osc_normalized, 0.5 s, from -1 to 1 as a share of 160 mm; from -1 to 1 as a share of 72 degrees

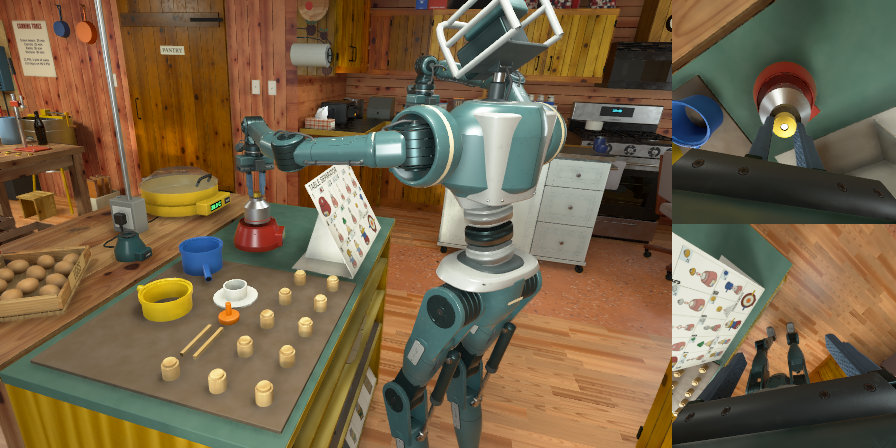R 395 -131 376, 0 0 -100, 0 -100 0, 110. L 595 382 184, -1 0 -100, -3 -100 0, 28. Base. Camera -599 882 566, 77 -53 -36, -56 -83 3

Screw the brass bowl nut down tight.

[0.000, 0.000, 0.000, 0.000, 0.000, 0.000, -1.00, 0.009, 0.004, -0.001, -0.012, -0.003, -0.811, 1.00, 0.000, 0.000, 0.000]
